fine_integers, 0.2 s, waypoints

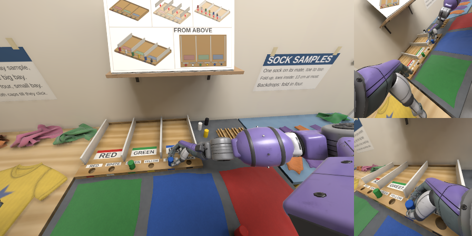R 455 -167 44, 9 69 -72, 98 -18 -4, 19, tips 15 28 125, 24 64 126, 6 62 125, -10 43 56. L 400 300 202, 0 0 -100, -64 77 0, 96, tips 15 12 123, 21 -106 124, 4 -106 125, -13 -107 122. Base. Head -28 36. Camera 174 -41 493, 71 -38 -59, -47 -88 0
45461,-16652,4388,-19459,-16009,-7449,1932,1520,2830,12478,2399,6352,12562,625,6172,12495,-1001,4336,5612,39989,30016,20247,-10701,29521,-29,9600,1503,1199,12308,2108,-10567,12423,398,-10620,12530,-1253,-10691,12154,0,0,0,-4875,6297

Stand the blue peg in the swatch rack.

45465,-16640,4363,-19456,-16005,-7448,2297,1524,2603,12488,2383,6531,12550,625,6361,12485,-1000,4344,5614,39978,30005,20226,-10702,29522,-28,9600,1502,1196,12309,2111,-10564,12424,396,-10617,12530,-1255,-10692,12153,4,2,0,-4868,6288
